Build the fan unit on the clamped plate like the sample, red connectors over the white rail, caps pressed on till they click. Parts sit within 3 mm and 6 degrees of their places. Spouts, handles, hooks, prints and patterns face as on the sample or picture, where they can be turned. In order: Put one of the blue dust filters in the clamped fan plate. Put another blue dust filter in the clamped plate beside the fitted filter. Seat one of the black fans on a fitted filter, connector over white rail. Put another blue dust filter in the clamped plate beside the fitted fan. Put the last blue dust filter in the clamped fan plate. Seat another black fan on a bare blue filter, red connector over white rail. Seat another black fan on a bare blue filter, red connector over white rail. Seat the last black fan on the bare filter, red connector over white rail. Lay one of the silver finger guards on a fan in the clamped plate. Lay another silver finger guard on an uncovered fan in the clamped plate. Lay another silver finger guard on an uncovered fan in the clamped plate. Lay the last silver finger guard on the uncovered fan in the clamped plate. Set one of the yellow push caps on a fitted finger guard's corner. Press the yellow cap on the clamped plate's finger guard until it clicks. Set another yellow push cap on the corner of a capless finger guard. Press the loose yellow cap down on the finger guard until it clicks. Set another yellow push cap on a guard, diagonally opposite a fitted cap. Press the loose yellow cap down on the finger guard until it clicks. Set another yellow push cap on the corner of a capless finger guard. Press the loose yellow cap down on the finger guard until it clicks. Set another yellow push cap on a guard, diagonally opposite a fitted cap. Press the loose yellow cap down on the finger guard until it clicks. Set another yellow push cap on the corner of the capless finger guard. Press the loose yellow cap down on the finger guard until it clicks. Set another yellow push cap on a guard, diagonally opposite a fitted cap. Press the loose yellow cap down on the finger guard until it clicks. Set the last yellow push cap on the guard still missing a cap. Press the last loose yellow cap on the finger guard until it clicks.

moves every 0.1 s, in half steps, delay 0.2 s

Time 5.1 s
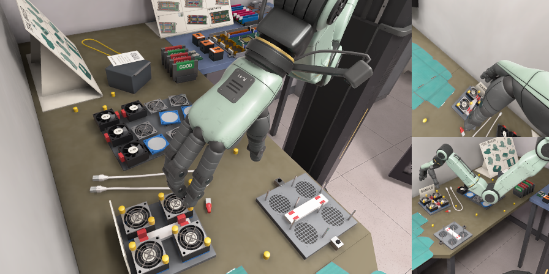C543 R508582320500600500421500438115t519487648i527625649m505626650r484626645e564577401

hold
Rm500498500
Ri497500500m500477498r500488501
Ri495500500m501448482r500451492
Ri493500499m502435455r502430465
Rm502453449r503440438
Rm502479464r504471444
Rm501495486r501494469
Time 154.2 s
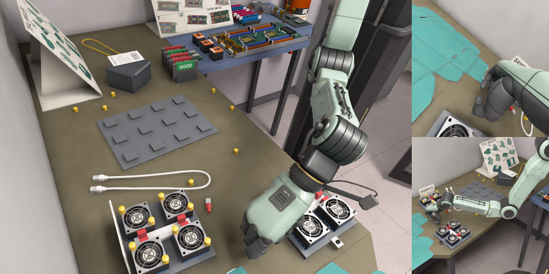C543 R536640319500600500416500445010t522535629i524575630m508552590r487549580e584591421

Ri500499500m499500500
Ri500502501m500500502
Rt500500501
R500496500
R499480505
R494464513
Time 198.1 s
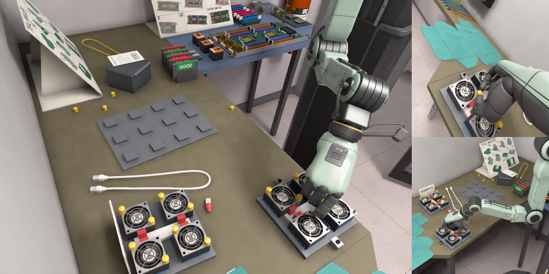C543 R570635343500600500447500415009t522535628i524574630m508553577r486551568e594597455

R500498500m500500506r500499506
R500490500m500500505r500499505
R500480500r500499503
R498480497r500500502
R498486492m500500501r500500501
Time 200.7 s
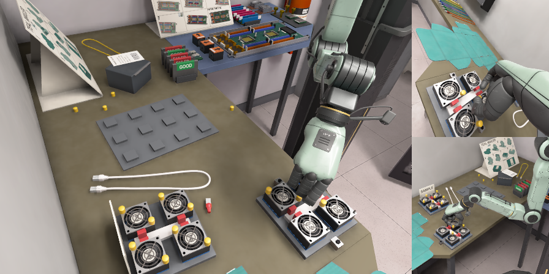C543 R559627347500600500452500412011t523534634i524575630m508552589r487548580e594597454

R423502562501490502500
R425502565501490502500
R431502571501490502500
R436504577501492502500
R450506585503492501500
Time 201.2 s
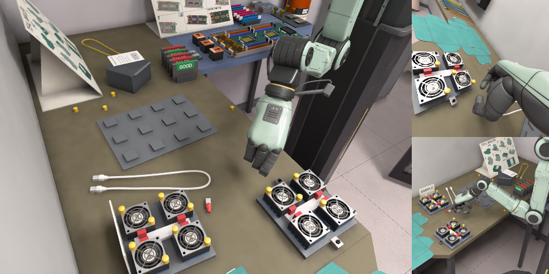C543 R537627365500600499461499408008t522537629i524575630m508552589r487548580e597597458

R467508594503490501500
R480508600503488501500
R490508601503490501500
R496506600502490499500
R500508598502490499500
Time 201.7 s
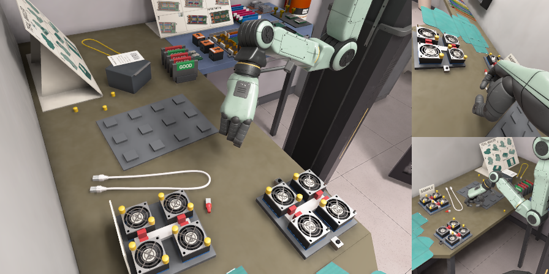C543 R525628390500600499471499404008t522537629i524575630m508552589r487548580e602597458

R500508595503492501500
R502508594504492500500
R501508597504490500500
R502510598503490498500
R503514596503490498500
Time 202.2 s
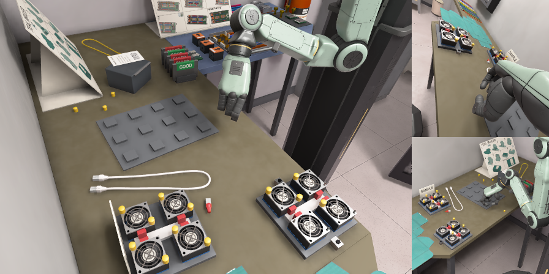C543 R525630417499600499479498402008t522537629i524575630m508552589r487548580e609596455

R500524583503490498500
R501536564503492498500
R500542539
R501538518
R500522504
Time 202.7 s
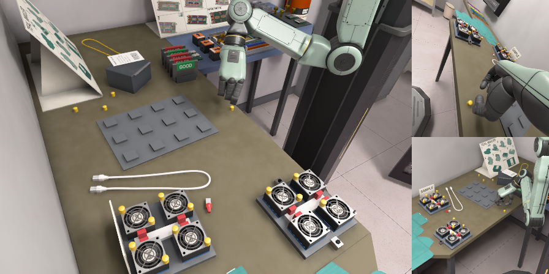C543 R525635441499600498488498401008t522537629i524575630m508552589r487548580e605596451

hold
R500500500
hold
R500504500
R500516500
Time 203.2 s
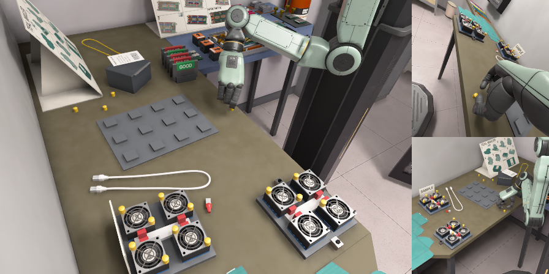C543 R525640443500600499488499401008t522537629i524575630m508552589r487548580e605596451

R498528501
R498532501
R498528501
R500516500
hold
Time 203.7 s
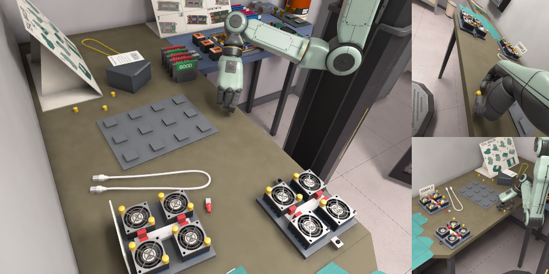C543 R525645444500600500488500401008t522537629i524575630m508552589r487548580e606596451

hold
Rt500501500i500498500
Rt500503500i501495500
Rt500503500
Rt500503500i501495500
Rt500503500i500495500
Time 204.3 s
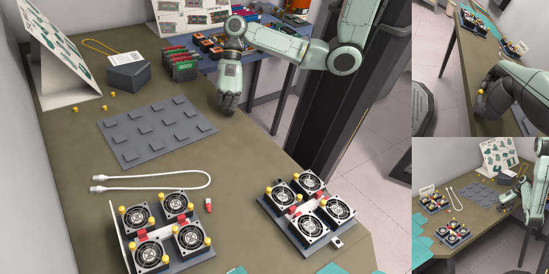C543 R525648444500600500488500401005t522538629i524572631m508552589r487548580e606596451

Rt500503500i500495500
Rt500500499i500499499
Rt501502498i501498498m500500497r500500497
Rt501503497i501497497m500499496r500500496
Rt501505498i501495498
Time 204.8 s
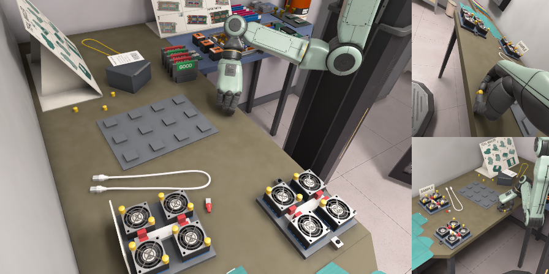C543 R525647444500600500488500401002t522540629i524569631m508552589r487548579e606596451

Rm500500496r500500497
Ri500496499m500500496r500500497
R500496500m500500496r500500497
R500478500m500500496r500501497
R503456494500498500500m500500496r500501497
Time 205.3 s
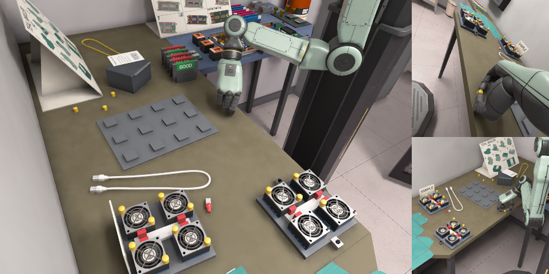C543 R525647444500600500488500401000t523540628i524568631m508552583r487549574e606596451

R511436475500488500500
R520430451500480500500m500501497r500501497
R529450427500478500500
R538474410500478500500
R542488406499480498500t500504499i501496498m500501499r500502498
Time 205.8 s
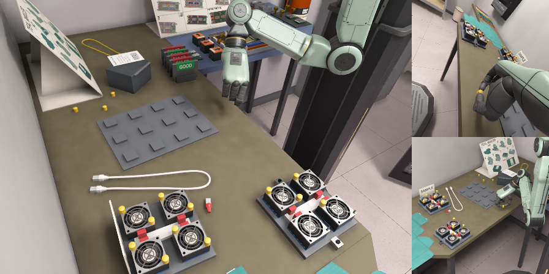C543 R528633436499600500498500400001t523541628i524568631m508552577r486550569e606596452

R540492407499482498500
R539494409497482499500
R540494411496482500500
R542494410496482498500
R545494411496482498500
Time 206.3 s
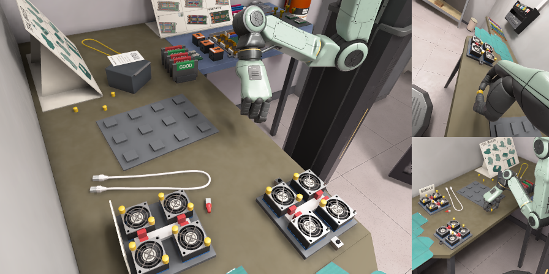C543 R539630411499600502517502402001t522541629i525568631m508554576r486552567e609596457

R546494413497482499500
R550494412497482499500
R558496413497482499500
R563496414497482499500
R568496415496480498500
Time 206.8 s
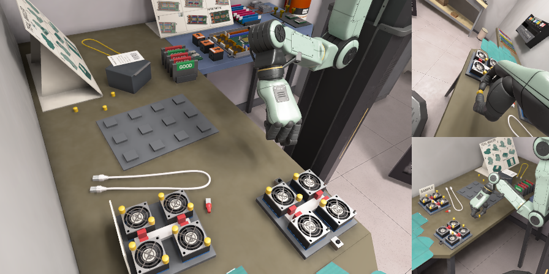C543 R552628386500600502534502406001t522541629i525568631m508554576r486552567e604596461

R571498416496480498500
R568504423497482499500
R562512431497482499500
R548520448496486498500
R528528469
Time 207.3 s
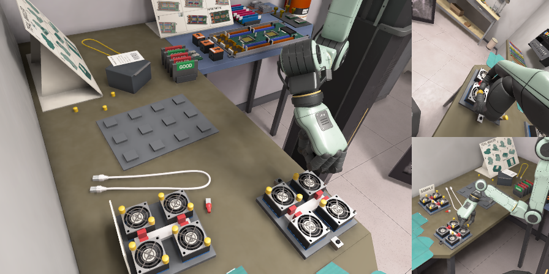C543 R571628364499600501551502414001t522541629i525568631m508554576r486552567e596597456

R512528488
R503516498499500498500
hold
hold
hold
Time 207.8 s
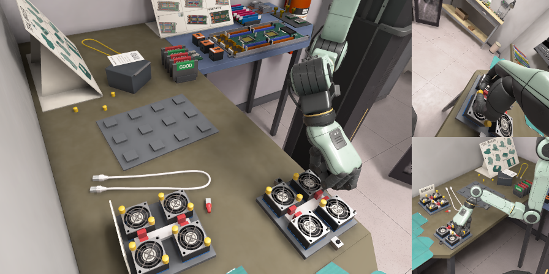C543 R576633358500600500555500416001t522541629i525568631m508554576r486552567e594597454

hold
hold
R498500497
R499502494
hold
R500504496
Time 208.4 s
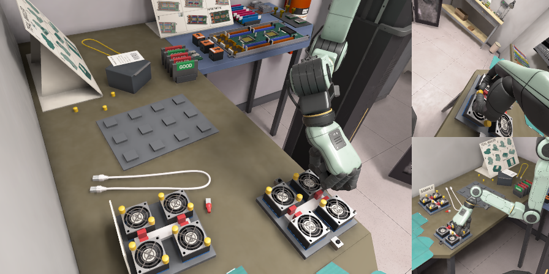C543 R576633357500600500555500416001t522541629i525568631m508554576r486552567e594597454

R500504496
R501506497
R500506500
R500506500
R500504500
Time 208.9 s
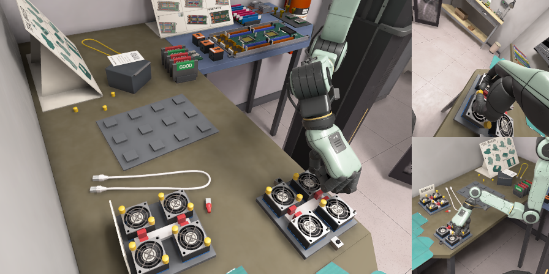C543 R576635356500600500555500416001t522541629i525568631m508554576r486552567e594597453

hold
hold
Rt500502499i500498499
Rt500500499i500499500
Rt500499500i500501500
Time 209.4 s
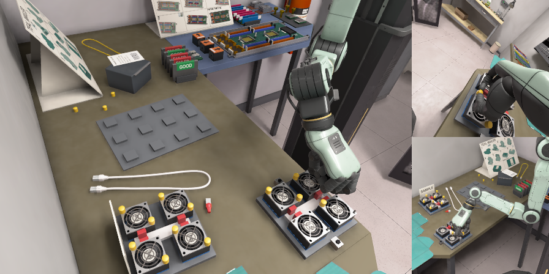C543 R576635356500600500555500416001t522541629i525568631m508554576r486552567e594597453

hold
Rt500499500i500501499
Rt500499500i500502500
Rt500495501i499505500
Rt500495500
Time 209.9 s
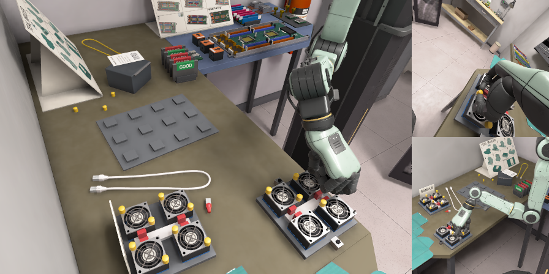C543 R576635356500600500555500416004t522539629i525570630m508554576r486552567e594597453

Rt500498500i499504500m500499504r500498504
Rt500501500m500500507r500497507
Rt500502500m500500507r500497509
Rm500500507r500498508
R500494500m500499506
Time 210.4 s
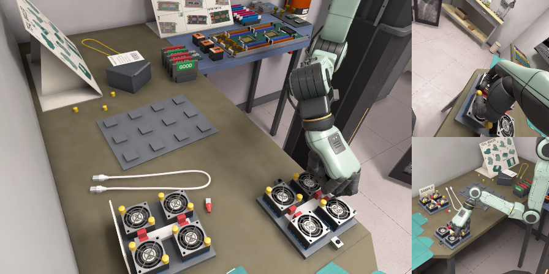C543 R576635356500600500555500416009t522536629i524575631m508553581r487550572e594597453

R500484500m500499505r500500503
R502480499m499500503
R502482496r500500501
R506488494
R511498491
